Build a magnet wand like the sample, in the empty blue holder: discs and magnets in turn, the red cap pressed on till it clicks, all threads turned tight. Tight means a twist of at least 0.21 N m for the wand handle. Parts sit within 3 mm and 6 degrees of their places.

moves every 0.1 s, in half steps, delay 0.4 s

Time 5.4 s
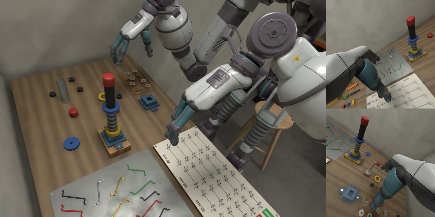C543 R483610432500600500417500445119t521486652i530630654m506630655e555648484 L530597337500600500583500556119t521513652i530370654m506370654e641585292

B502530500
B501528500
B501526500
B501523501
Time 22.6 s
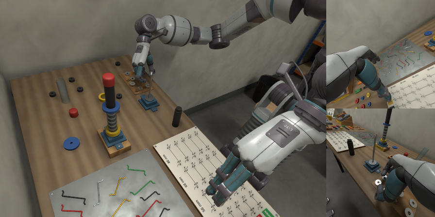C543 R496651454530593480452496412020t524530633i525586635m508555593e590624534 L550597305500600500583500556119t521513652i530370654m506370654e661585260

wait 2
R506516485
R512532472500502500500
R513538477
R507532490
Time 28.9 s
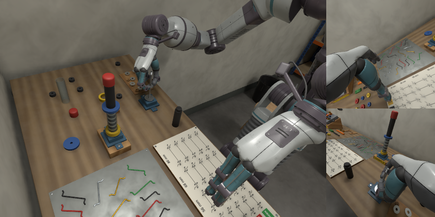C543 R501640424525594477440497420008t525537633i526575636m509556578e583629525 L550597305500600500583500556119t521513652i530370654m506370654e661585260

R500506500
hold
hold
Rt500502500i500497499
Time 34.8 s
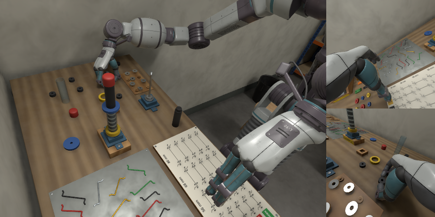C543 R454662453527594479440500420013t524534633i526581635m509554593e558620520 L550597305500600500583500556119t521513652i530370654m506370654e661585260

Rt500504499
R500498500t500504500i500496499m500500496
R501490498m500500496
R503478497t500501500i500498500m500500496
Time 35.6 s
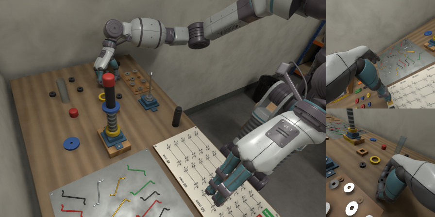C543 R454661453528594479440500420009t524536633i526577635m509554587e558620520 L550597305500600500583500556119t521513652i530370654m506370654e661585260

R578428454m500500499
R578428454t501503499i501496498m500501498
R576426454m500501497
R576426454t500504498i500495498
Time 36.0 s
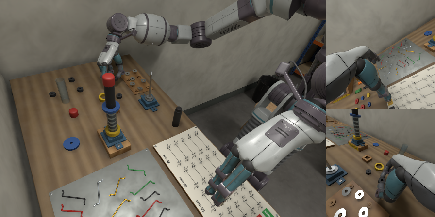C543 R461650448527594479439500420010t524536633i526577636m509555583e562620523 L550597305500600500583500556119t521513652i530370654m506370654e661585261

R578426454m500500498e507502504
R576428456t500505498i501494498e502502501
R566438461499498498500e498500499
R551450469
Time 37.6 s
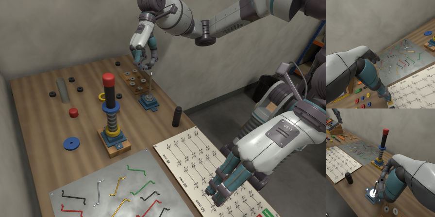C543 R497617427528594479440500420010t524536633i526577636m509555582e568620528 L550597305500600500583500556119t521513652i530370654m506370654e661585261

R519514485
R508514494
R502520501
R500528500
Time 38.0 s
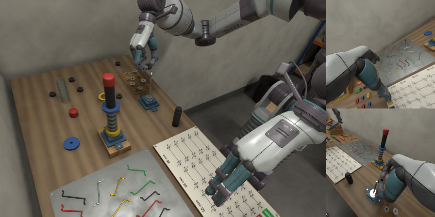C543 R497617427528594479440500420010t524536633i526577636m509555583e569620528 L550597305500600500583500556119t521513652i530370654m506370654e661585261

R500550500
R500570500
R500580500e540526491
R500582500e539526489
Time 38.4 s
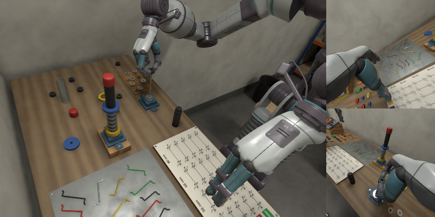C543 R500620425527594479440500420010t524536633i526577636m509555584e571621528 L550597305500600500583500556119t521513652i530370654m506370654e661585261

R500582500t500503499i501496498m500500499e536522490
R499578502t500502499i501497498e533518493
R499558502t500503499
R500538500i500496499
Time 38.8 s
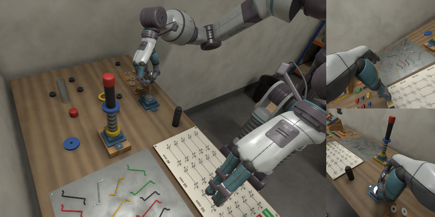C543 R500633425528594479440500420010t524536633i526577636m509555584e577625527 L550597305500600500583500556119t521513652i530370654m506370654e661585261

R500518500t500502499i500497499
R500506500
Rm500500501
hold
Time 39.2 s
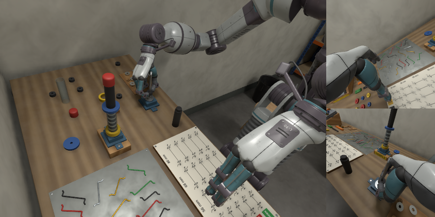C543 R500648425528594479440500420010t524536633i527577635m509555583e584629525 L550597305500600500583500556119t521513652i530370654m506370654e661585261

Ri500498499
Rt500501500i500499500
Rt500499500i500501500m500500499
hold
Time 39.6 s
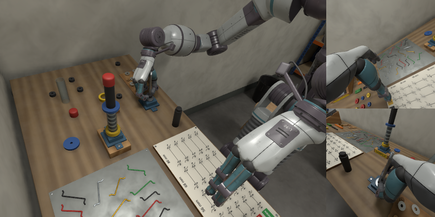C543 R500651425528594479440500420010t524536633i526577636m509555583e585630525 L550597305500600500583500556119t521513652i530370654m506370654e661585261

Rt500499500
Rt500499500i500501500
Rt500496500i499503499
Rt500493500i499508499m500499503
Rt500496500i499506500m500499506
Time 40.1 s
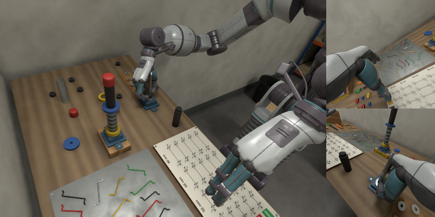C543 R500651425528594479440500420012t524535633i526578636m509555583e585630525 L550597305500600500583500556119t521513652i530370654m506370654e661585261

Rt500499500m500500507
Rt500502500m500500506
hold
R498498501m500500502
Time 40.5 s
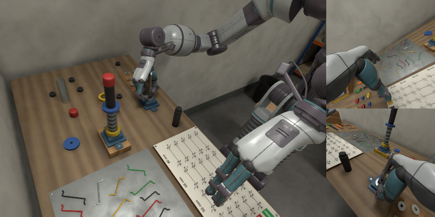C543 R500651425528594479440500420016t524532633i526581635m509555583e585630525 L550597305500600500583500556119t521513652i530370654m506370654e661585261

R489498507
R480496519m500500501
R471496542
R466498565500498500500
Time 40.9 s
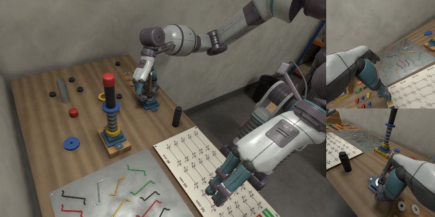C543 R500651425528594479440500420019t524530633i525586636m509554591e585630525 L550597305500600500583500556119t521513652i530370654m506370654e661585261

R472502588498496501500e514482531
R483504601498494501500e525482535
R489506607498494501500
R490502605499494502500
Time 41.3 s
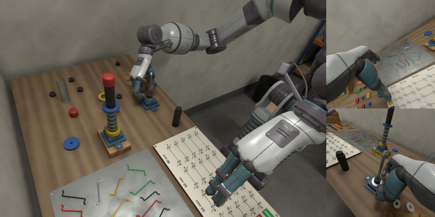C543 R497650427528594479440500420019t524531633i525586636m509554592e583628527 L550597305500600500583500556119t521513652i530370654m506370654e661585261

R490504591499494502500
R492502569
R495502538500498500500
hold
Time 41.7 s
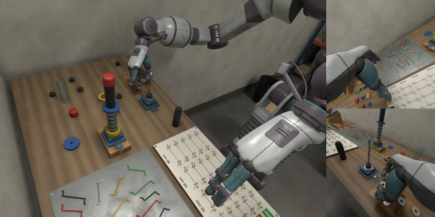C543 R492651449527594478443498418019t524531633i525586636m509554593e588624534 L550597305500600500583500556119t521513652i530370654m506370654e661585260

R500500500
hold
hold
hold
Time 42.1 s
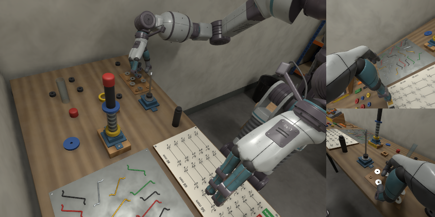C543 R491652464527594478445496416019t524531633i525586636m509554593e591621538 L550597305500600500583500556119t521513652i530370654m506370654e661585260

hold
R505516485
R510532474
R509538478
R503530488
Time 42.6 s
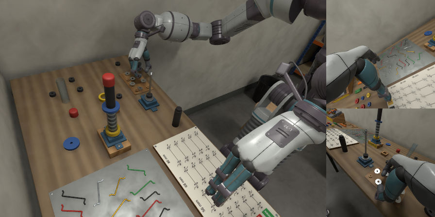C543 R491652464527594478445496416019t524531633i525586636m509554593e591620538 L550597305500600500583500556119t521513652i530370654m506370654e661585260

R501518498
hold
hold
hold
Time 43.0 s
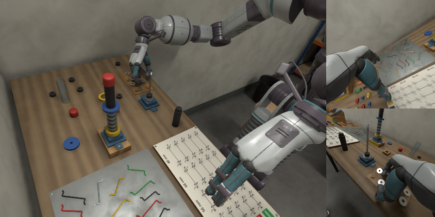C543 R492657461527594479445497416019t524531633i525586636m509554593e592622536 L550597305500600500583500556119t521513652i530370654m506370654e661585260

Rt500502500i500498500
R500500500500498500500t500505500i501495500
Ri501495500
Ri501495500
Ri500495500
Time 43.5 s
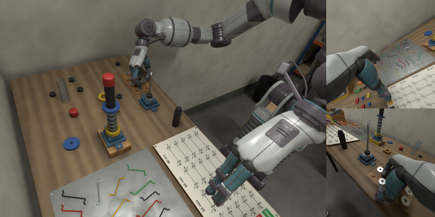C543 R492659460527594478445496416019t524531633i525586636m509554593e592623536 L550597305500600500583500556119t521513652i530370654m506370654e661585261

Rt500501500i500495500
Rt500502500i500495500
Rt500503500i500499500
Rt501502499i501497498m500500499
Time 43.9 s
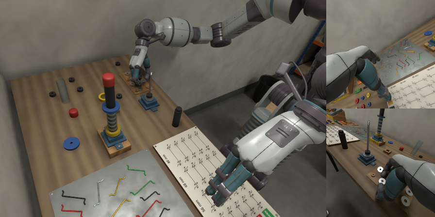C543 R492659460527594479446496416012t524535633i526581636m509554593e592623536 L550597305500600500583500556119t521513652i530370654m506370654e661585260

Rm500500497
Rt501503498i501495498m500500496
R501492498t500504498m500500496
R501480496t500505498i501495498m500500497
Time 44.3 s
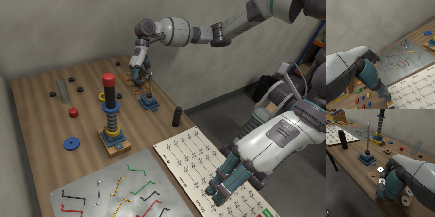C543 R492659460527594479446496416008t524536634i526576636m509554593e592623536 L550597305500600500583500556119t521513652i530370654m506370654e661585260

R504458480500502500500t500506498i501494498m500500497
R506438460m500500496
R509422442502504499500m500500496e470494495
R510418432502504499500t501507498i501493497m500500496e463494491
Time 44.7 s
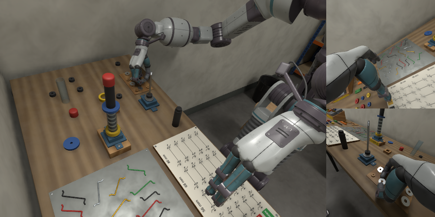C543 R492659460527594479446497416008t525536633i527575635m509554589e592623536 L550597305500600500583500556119t521513652i530370654m506370654e661585260

R511416428502504499500t501508497i501492496m500500496e455492491
R511414428501504498500t501509497m500501497
R511416426501504498500t501510496i501490495
R511416428501504498500t501511496
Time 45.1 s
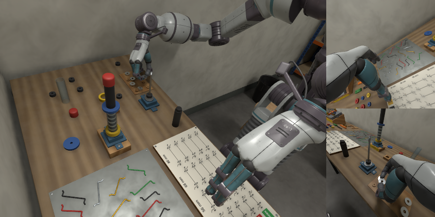C543 R493649455527594479445497417008t524536633i527575636m509554585e588621536 L550597305500600500583500556119t521513652i530370654m506370654e661585260

R510428438501504498500i502489495
R508444450t501512495
R504468472498502499500i502488494
Rt501511496i502489495m500500499
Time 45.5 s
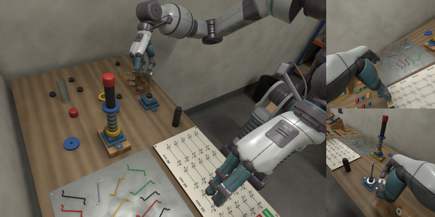C543 R495629438527594480442499419008t524536633i526575636m509555580e577619534 L550597305500600500583500556119t521513652i530370654m506370654e661585260

Rt501508497i501493496
Rt501507498i501494497
hold
hold
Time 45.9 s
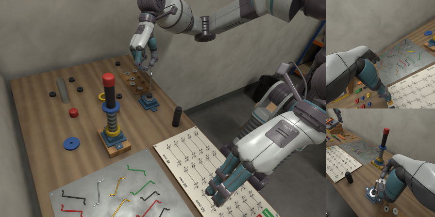C543 R497617427527594480440500420008t524537634i526575636m509555580e567616532 L550597305500600500583500556119t521513652i530370654m506370654e661585260

hold
R514502489496500501500e513516491
R525506480491500502500e525526486
R522510483e524522490
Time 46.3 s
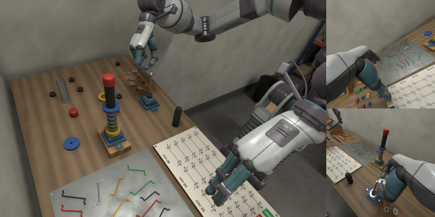C543 R497617427527594479440500420008t524536634i526575636m509555579e568616532 L550597305500600500583500556119t521513652i530370654m506370654e661585260

R508512494
R500516500
R499524502
R500542500
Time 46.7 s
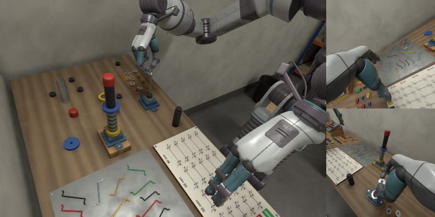C543 R498617425527593477440498420008t524537634i526575636m509555579e570619531 L550597305500600500583500556119t521513652i530370654m506370654e661585260

R500562500
R500574500
R500578500
R500576500e536524490
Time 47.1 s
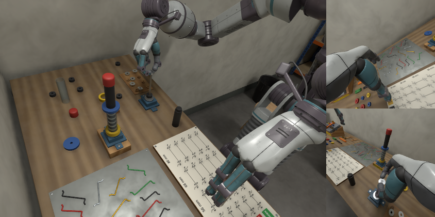C543 R500620424527593476440496420008t524537634i526575636m509555579e573621530 L550597305500600500583500556119t521513652i530370654m506370654e661585260

R499572502t501507497
R500556500
R500536500
R500516500i501493497
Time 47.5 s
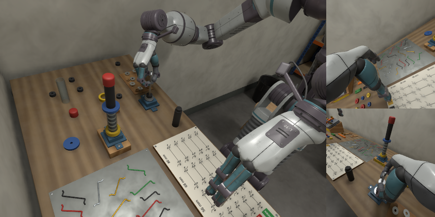C543 R500635424527593476440496420008t524537634i526575636m509555579e579624529 L550597305500600500583500556119t521513652i530370654m506370654e661585260

Ri501494497
hold
hold
Rt501503499i501497499
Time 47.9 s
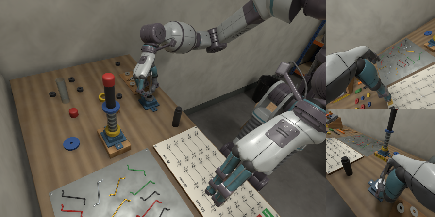C543 R500647424527593476440496420008t524537634i526575636m509555579e584628527 L550597305500600500583500556119t521513652i530370654m506370654e661585260

Rt500500501i500499500
Rt500499500i500501500
hold
Rt500498500i500502500
Rt500497500i499505500m500499504
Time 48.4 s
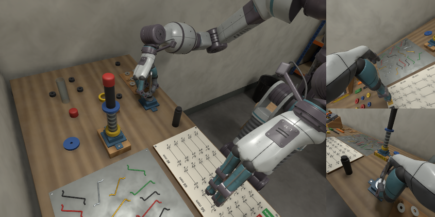C543 R500648424527593476440496420008t524536634i527575636m509555579e585628527 L550597305500600500583500556119t521513652i530370654m506370654e661585260

Rt500494500i499508499m500499508
Rt500494501i499508499m500498509
Rt500497499m500500508
Rt500500499m500501506
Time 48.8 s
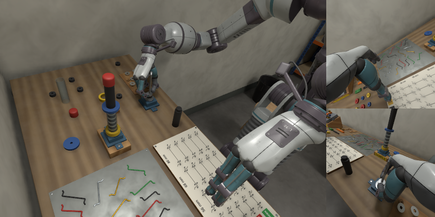C543 R500648424527593476440496420011t524535634i526577636m509555579e585628527 L550597305500600500583500556119t521513652i530370654m506370654e661585260

Rt500501499
hold
R497500503
R489498507
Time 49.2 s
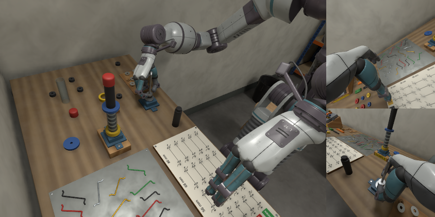C543 R500648424527593476440496420020t524530634i525585635m509554590e585628527 L550597305500600500583500556119t521513652i530370654m506370654e661585260

R470498516
R444498527500502500500
R418500530500506500500
R398506526502510501500e446492478
